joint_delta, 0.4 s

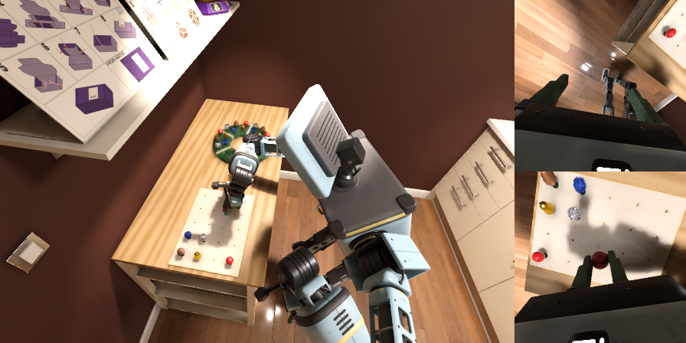R joints 100 36 -66 118 -117 101 -114, 504 -141 955, 35 3 -94, 12 -99 1, 29. L joints 143 63 -83 125 117 -106 67, 364 278 1104, 1 0 -100, 0 -100 0, 110. Torso joints 400. Base. Camera 499 458 1837, -14 -66 -73, -98 18 3

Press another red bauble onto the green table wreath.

R493671507620542494600471 L501499500499501499500500 B500500500
